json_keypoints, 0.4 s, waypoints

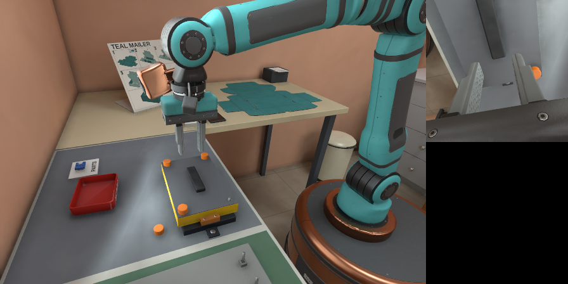R 609 452 119, -1 0 -100, 78 63 -1, 35. Base. Camera 415 875 395, 28 -83 -49, -94 -33 2
{"arm": {"points": [610.4, 451.4, 238.6, 588.0, 434.4, 118.8, 630.7, 468.8, 118.4]}, "base": [0.0, 0.0, 0.000]}

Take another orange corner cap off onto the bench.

{"arm": {"points": [605.9, 373.5, 196.4, 583.8, 355.9, 76.6, 626.6, 390.3, 76.3]}}
